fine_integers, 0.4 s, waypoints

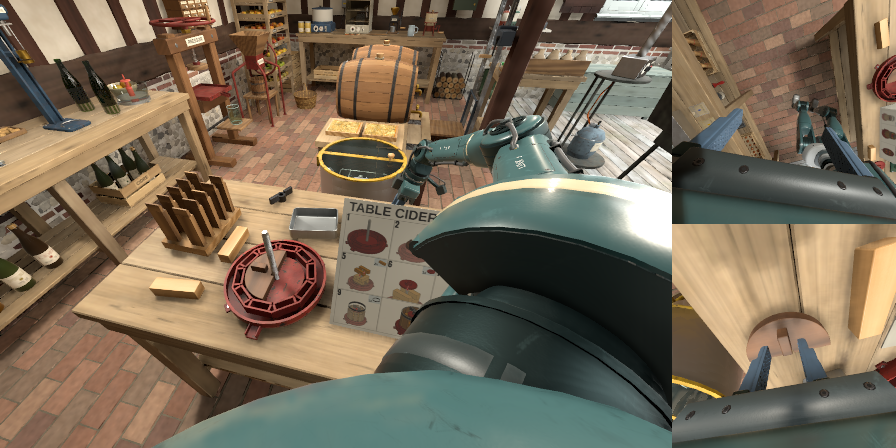R 403 -654 64, 24 16 -96, -52 86 2, 38. L 334 363 536, 0 0 -100, 0 -100 0, 110. Base. Head -46 43. Camera 87 -60 598, 51 -53 -68, -72 -70 0
40317,-65380,6369,-7615,27572,1358,3811,33359,36286,53580,31410,-13,12,11000,0,0,0,-8000,7491

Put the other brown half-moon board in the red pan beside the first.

40304,-65354,4046,-7615,27561,1339,3811,33338,36297,53584,31409,-12,14,11000,-3,-2,0,-7998,7491
